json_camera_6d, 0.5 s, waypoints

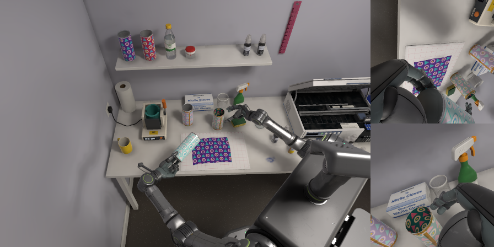R 280 -55 1621, -78 30 55, 27 -63 73, 108, tips 18 -7 148, 28 118 149, 8 119 149, -12 48 78, -26 47 71. L -47 183 1401, 68 -69 22, -12 -41 -90, 62, tips 18 -20 148, 29 -98 149, 7 -102 149, -12 -51 67, -26 -49 60. Camera 1446, -3 -62 -79
{"right": {"position": [0.280, -0.055, 1.621], "rotation": [-0.564, -0.720, -0.404, 0.274, -0.625, 0.731], "gripper": 0.108, "thumb": [0.018, -0.007, 0.148], "index": [0.028, 0.118, 0.149], "middle": [0.008, 0.119, 0.149], "ring": [-0.012, 0.048, 0.078], "little": [-0.026, 0.047, 0.071]}, "left": {"position": [-0.047, 0.183, 1.401], "rotation": [-0.718, -0.592, 0.366, -0.124, -0.409, -0.904], "gripper": 0.062, "thumb": [0.018, -0.020, 0.148], "index": [0.029, -0.098, 0.149], "middle": [0.007, -0.102, 0.149], "ring": [-0.012, -0.051, 0.067], "little": [-0.026, -0.049, 0.060]}}

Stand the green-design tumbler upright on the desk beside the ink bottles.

{"right": {"position": [0.223, 0.013, 1.542], "rotation": [-0.225, -0.939, -0.258, -0.007, -0.264, 0.965], "gripper": 0.108, "thumb": [0.018, -0.008, 0.148], "index": [0.028, 0.118, 0.148], "middle": [0.008, 0.118, 0.149], "ring": [-0.012, 0.048, 0.078], "little": [-0.025, 0.047, 0.071]}, "left": {"position": [-0.047, 0.182, 1.400], "rotation": [-0.719, -0.592, 0.366, -0.126, -0.406, -0.905], "gripper": 0.048, "thumb": [0.022, -0.065, 0.134], "index": [0.027, -0.073, 0.145], "middle": [0.007, -0.076, 0.143], "ring": [-0.012, -0.051, 0.066], "little": [-0.025, -0.049, 0.061]}}
